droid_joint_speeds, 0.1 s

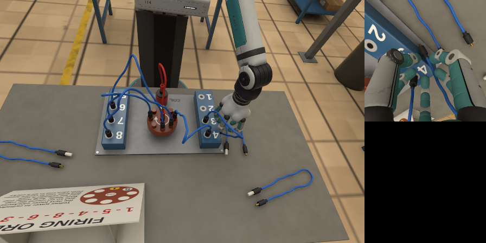R joints -27 56 72 -1 52 32, 645 297 914, 0 -1 -100, 100 -8 0, 36, tips 0 -26 147, 25 -8 147, 15 21 147, -15 21 147, -24 -8 146. Torso joints 755. Base. Camera 1055 63 1537, -54 9 -84, -2 99 12

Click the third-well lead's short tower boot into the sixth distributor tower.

[-0.03, 0.36, -0.53, -0.18, 0.40, 0.18, 0.77, 0.000, 0.000, 0.000, 0.000, 0.000, 0.000, 0.000, 0.000, 0.000, 0.000, 0.000, 0.000, 0.000, 0.000, 0.000, 0.000, 0.000, 0.000, 0.00]
